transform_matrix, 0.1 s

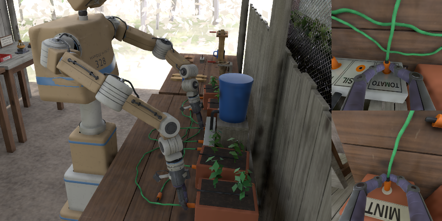R 506 -407 48, 26 -15 -95, -4 98 -17, 1, tips 0 -6 144, 0 11 145. L 522 208 47, 31 -8 -95, -6 99 -10, 7, tips 0 12 145, 0 -12 146. Base. Camera 589 -1269 809, -16 90 -41, 98 17 0
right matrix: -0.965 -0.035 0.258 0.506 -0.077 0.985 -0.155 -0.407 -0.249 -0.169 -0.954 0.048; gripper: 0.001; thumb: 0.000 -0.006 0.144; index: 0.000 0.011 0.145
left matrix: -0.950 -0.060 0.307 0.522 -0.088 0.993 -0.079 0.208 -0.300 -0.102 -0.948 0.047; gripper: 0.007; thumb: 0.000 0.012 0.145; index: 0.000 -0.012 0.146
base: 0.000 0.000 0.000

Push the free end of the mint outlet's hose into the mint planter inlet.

right matrix: -0.962 -0.032 0.273 0.515 -0.076 0.985 -0.153 -0.406 -0.264 -0.167 -0.950 0.050; gripper: 0.000; thumb: 0.000 0.029 0.117; index: 0.000 -0.040 0.101
left matrix: -0.950 -0.061 0.306 0.523 -0.089 0.993 -0.078 0.208 -0.300 -0.101 -0.949 0.047; gripper: 0.000; thumb: 0.000 -0.021 0.122; index: 0.000 0.035 0.109
